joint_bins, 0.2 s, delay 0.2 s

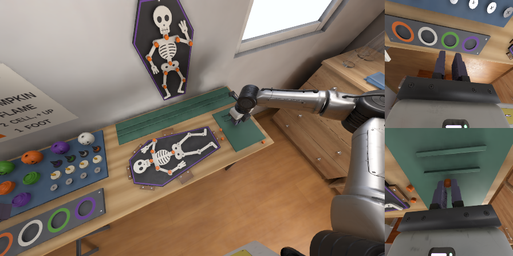R joints 92 60 -111 105 85 -71 34, 490 -351 31, 0 -1 -100, 19 -98 1, 13. L joints 119 92 -112 120 93 -97 34, 358 481 179, 0 0 -100, 9 -100 0, 18. Torso joints 238. Camera 222 -21 590, 46 -16 -87, -32 -95 0

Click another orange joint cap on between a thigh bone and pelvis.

127 113 132 146 123 126 144 0 128 128 127 128 127 129 128 48 129
